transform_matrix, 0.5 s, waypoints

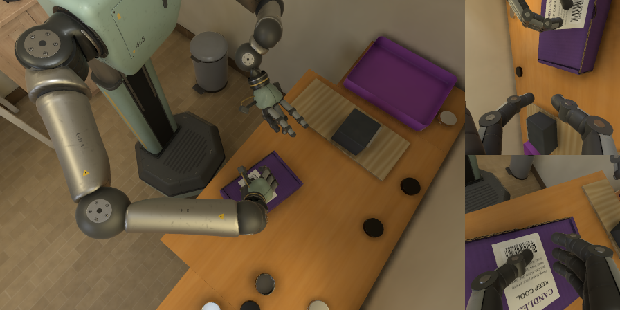R 557 -132 107, -19 64 -75, 56 70 45, 25, tips 0 -22 145, 23 21 147, 0 21 147, -23 21 146. L 541 18 191, 70 -30 -65, -60 24 -76, 22, tips 0 21 145, 23 -102 129, 0 -19 147, -23 -103 129. Base. Camera 609 -392 957, -18 31 -93, 86 51 0
right matrix: -0.809 0.557 -0.188 0.557 0.332 0.697 0.636 -0.132 0.485 0.452 -0.748 0.107; gripper: 0.025; thumb: 0.000 -0.022 0.145; index: 0.023 0.021 0.147; middle: 0.000 0.021 0.147; ring: -0.023 0.021 0.146
left matrix: -0.389 -0.602 0.697 0.541 -0.921 0.241 -0.305 0.018 0.015 -0.761 -0.649 0.191; gripper: 0.022; thumb: 0.000 0.021 0.145; index: 0.023 -0.102 0.129; middle: 0.000 -0.019 0.147; ring: -0.023 -0.103 0.129
base: 0.000 0.000 0.000

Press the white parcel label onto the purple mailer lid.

right matrix: -0.807 0.562 -0.180 0.545 0.336 0.688 0.643 -0.127 0.486 0.458 -0.745 0.093; gripper: 0.026; thumb: 0.000 -0.023 0.145; index: 0.023 0.022 0.147; middle: 0.000 0.022 0.146; ring: -0.023 0.021 0.147
left matrix: -0.386 -0.601 0.700 0.541 -0.923 0.240 -0.302 0.018 0.013 -0.763 -0.647 0.191; thumb: 0.000 0.022 0.145; middle: 0.000 -0.018 0.146
